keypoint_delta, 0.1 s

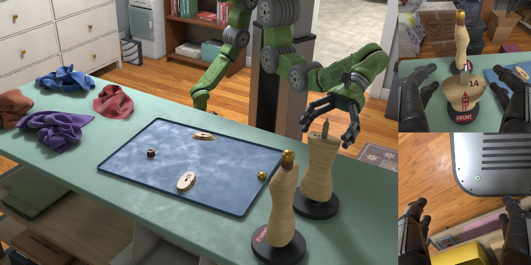R -7 1180 1847, 0 100 0, 51 0 -86, 126, tips 18 -74 147, 18 74 147, -18 74 147, -18 -74 147. L 313 607 988, -58 50 -64, -74 0 67, 98, tips 18 57 147, 18 -57 147, -18 -57 147, -18 57 147. Base. Camera 1627, -1 52 85, 100 1 0

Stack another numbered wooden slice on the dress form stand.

R500500500t500500500r500500500 L511491513500500501499500500t500500500i500501500m500500500r500501500 B500500500
